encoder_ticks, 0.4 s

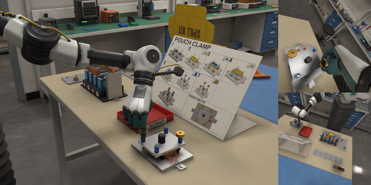R joints 6 62 45 38 -100 132, 131 -763 77, 0 0 -100, -99 -16 0, 8, tips 7 30 125, 23 62 126, 7 45 69, -10 41 62, -22 40 56. Torso joints 415. Base. Camera -525 -1067 514, 83 40 -40, 43 -90 -1
2118,2755,2566,2479,907,3554,8,7,30,125,23,62,126,7,45,69,-10,41,62,-22,40,56,415,0,0,2048

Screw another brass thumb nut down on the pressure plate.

2119,2754,2564,2479,907,3554,0,18,34,123,16,59,124,7,45,69,-10,41,62,-21,40,56,415,0,0,2048
